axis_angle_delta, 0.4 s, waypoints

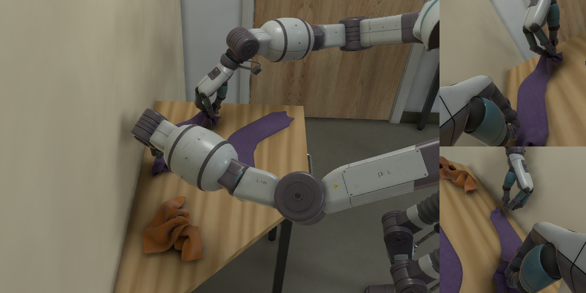R 756 -281 842, 2 2 -100, 87 50 3, 0, tips 19 49 153, 28 60 154, 5 61 154. L 904 -84 842, 2 -4 -100, -25 97 -4, 0, tips 20 -52 152, 30 -65 155, 5 -63 154. Base. Camera 655 1050 2010, 4 -71 -71, -100 -6 0

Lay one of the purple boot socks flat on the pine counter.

right position: 0.0 0.0 0.0; thumb: 0.6 2.9 -1.2; index: 0.0 -1.8 -0.8; middle: 0.2 -0.9 -0.4
left position: -0.3 -0.2 -0.1; rotation: 0.00 0.00 -1.00 1.0; gripper: 1.9; thumb: 0.1 2.0 0.1; index: 0.1 -1.6 0.1; middle: -0.1 -1.9 0.2
base: 0.0 0.0 0.0
